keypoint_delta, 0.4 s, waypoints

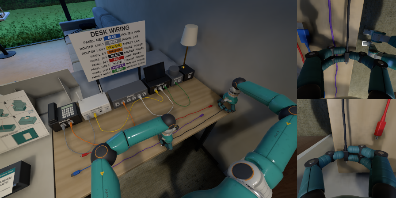R 524 736 596, 1 100 -1, -50 1 87, 7, tips 0 -13 128, 12 10 130, -12 10 130. L 84 743 345, 1 100 0, 49 0 -87, 6, tips 0 13 129, 12 -10 131, -12 -10 130. Base. Camera 754, -1 72 69, 100 1 0

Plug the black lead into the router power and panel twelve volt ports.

R455434485501500509501499493t500514492i500488494m500488494 L477449502494501503507501495t500486491i500513493m500512494
